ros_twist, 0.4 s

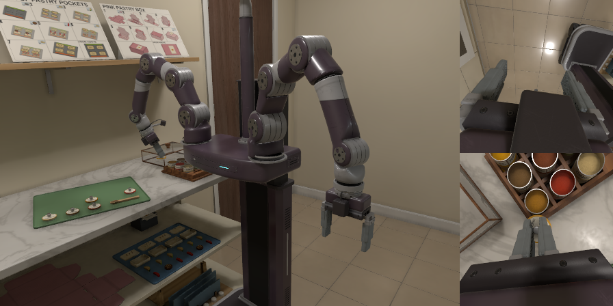R 30 -510 104, -39 16 -91, 36 93 1, 12. L 173 527 97, 0 0 -100, 0 -100 0, 94. Base. Camera 885 858 542, -67 -69 -27, -71 71 -4

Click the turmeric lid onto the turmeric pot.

right_twist: {linear: {x: -0.216, y: -0.034, z: 0.000}, angular: {x: -0.01, y: -0.01, z: -0.60}}
right_gripper: {position: 0.000}
left_twist: {linear: {x: 0.000, y: 0.000, z: 0.000}, angular: {x: 0.00, y: 0.00, z: 0.00}}
left_gripper: {position: 0.094}
cmd_vel: {linear: {x: 0.000, y: 0.000}, angular: {z: 0.000}}
